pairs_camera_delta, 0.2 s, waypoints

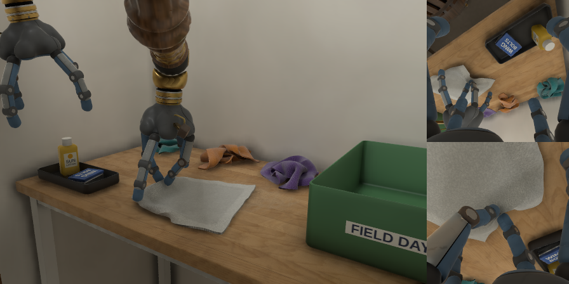R -117 83 854, -9 96 28, -93 -18 31, 1, tips 0 -9 180, 117 0 177, 0 12 180, -116 0 177. L -368 -88 808, 12 91 41, -93 -5 37, 180, tips 0 100 179, 99 0 179, 0 -99 179, -100 0 179. Base. Camera 339, 0 -97 -25

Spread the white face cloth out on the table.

R: position x=+7 y=-9 z=-5 rotation rx=+0.9 ry=-0.6 rz=+2.4 grip=-1 thumb thumb_x=+0 thumb_y=+11 thumb_z=-6 index index_x=-2 index_y=+0 index_z=+1 middle middle_x=+0 middle_y=-16 middle_z=-9 ring ring_x=+0 ring_y=+0 ring_z=+0 | L: position x=+0 y=+0 z=+0 grip=+1 thumb thumb_x=+0 thumb_y=+0 thumb_z=+0 index index_x=+0 index_y=+0 index_z=+0 middle middle_x=+0 middle_y=+0 middle_z=+0 ring ring_x=+0 ring_y=+0 ring_z=+0 | base forward=+0 left=+0 turn_left=+0.0
